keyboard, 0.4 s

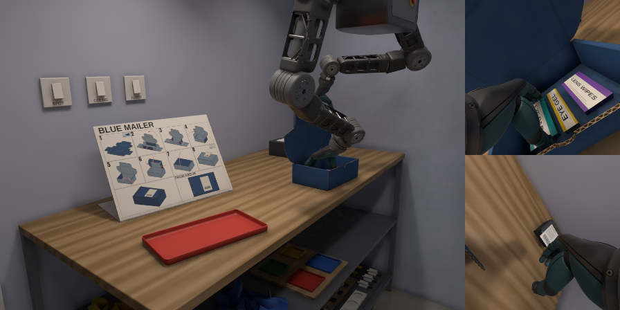R 416 190 1594, 48 87 9, -75 34 57, 42, tips 15 18 124, 21 75 126, 4 75 125, -12 76 122. L 328 394 1287, -7 100 -2, 72 4 -69, 80, tips 15 2 124, 21 -94 126, 4 -94 125, -12 -94 122. Base. Camera 1194, -1 23 97, 100 2 0

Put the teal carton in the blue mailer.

L> z13 thumb 0 11 0 index 0 -9 0 middle 0 -9 0 ring 0 -9 0
